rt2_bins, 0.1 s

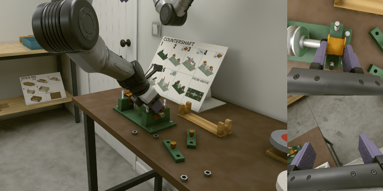R 593 -162 454, 25 72 -64, 94 -34 -1, 94. L 22 60 87, 8 -63 -77, -99 0 -10, 36. Base. Camera -651 594 437, 76 -55 -34, -58 -81 2

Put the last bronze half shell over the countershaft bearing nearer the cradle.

0 128 128 128 128 128 128 0 129 128 128 129 129 128 185 128 128 128
